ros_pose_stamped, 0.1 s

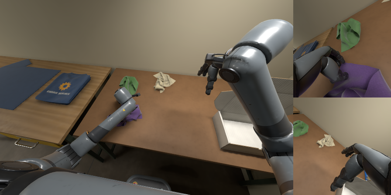R 504 -180 334, 0 0 -100, 100 0 0, 96, tips 17 -13 122, 29 106 123, 6 107 125, -18 107 121. L 569 239 22, -1 0 -100, -81 -59 1, 32, tips 17 -23 123, 26 -71 124, 6 -71 124, -15 -71 121. Base. Head 9 49. Camera 127 12 624, 65 10 -75, 15 -99 0
right_pose: {position: {x: 0.5039, y: -0.1796, z: 0.3337}, orientation: {x: -0.707, y: -0.707, z: 0.000, w: 0.000}}
right_gripper: {position: 0.0960}
right_thumb: {thumb_x: 0.0168, thumb_y: -0.0127, thumb_z: 0.1219}
right_index: {index_x: 0.0291, index_y: 0.1060, index_z: 0.1235}
right_middle: {middle_x: 0.0056, middle_y: 0.1070, middle_z: 0.1246}
right_ring: {ring_x: -0.0180, ring_y: 0.1068, ring_z: 0.1211}
left_pose: {position: {x: 0.5694, y: 0.2387, z: 0.0216}, orientation: {x: 0.892, y: -0.453, z: -0.003, w: 0.003}}
left_gripper: {position: 0.0316}
left_thumb: {thumb_x: 0.0172, thumb_y: -0.0230, thumb_z: 0.1234}
left_index: {index_x: 0.0257, index_y: -0.0711, index_z: 0.1242}
left_middle: {middle_x: 0.0056, middle_y: -0.0712, middle_z: 0.1245}
left_ring: {ring_x: -0.0148, ring_y: -0.0714, ring_z: 0.1211}
base: {forward: 0.0000, left: 0.0000, turn_left: 0.000}
head: {pan: 0.151, tilt: 0.852}

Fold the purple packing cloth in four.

right_pose: {position: {x: 0.5039, y: -0.1795, z: 0.3337}, orientation: {x: -0.707, y: -0.707, z: 0.000, w: 0.000}}
left_pose: {position: {x: 0.5695, y: 0.2387, z: 0.0175}, orientation: {x: 0.892, y: -0.453, z: -0.003, w: 0.003}}
left_gripper: {position: 0.0318}
left_thumb: {thumb_x: 0.0172, thumb_y: -0.0230, thumb_z: 0.1235}
left_index: {index_x: 0.0257, index_y: -0.0712, index_z: 0.1242}
left_middle: {middle_x: 0.0056, middle_y: -0.0716, middle_z: 0.1245}
left_ring: {ring_x: -0.0150, ring_y: -0.0710, ring_z: 0.1212}
